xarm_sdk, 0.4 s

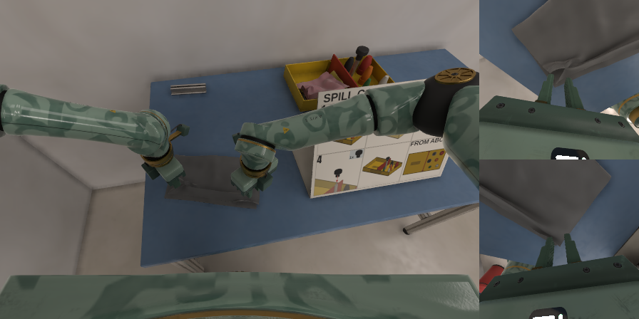R 363 -36 49, -2 -1 -100, 66 -75 -1, 22. L 390 185 56, 0 1 -100, -73 -68 -1, 22. Base. Head 0 57. Camera 110 0 596, 54 0 -84, 0 -100 0
right.set_servo_cartesian([362.7, -36.5, 49.1, -179.6, 0.9, 41.1])
right.set_gripper_position(167)
left.set_servo_cartesian([389.8, 184.7, 55.6, -179.6, 0.0, -46.9])
left.set_gripper_position(173)
base.move(0.0, 0.0, 0.0)
head.move(-0.1, 57.2)

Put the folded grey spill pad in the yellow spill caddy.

right.set_servo_cartesian([358.9, -34.6, 51.6, -179.6, 1.0, 39.1])
right.set_gripper_position(306)
left.set_servo_cartesian([396.9, 182.0, 57.4, -180.0, -0.2, -45.4])
left.set_gripper_position(305)
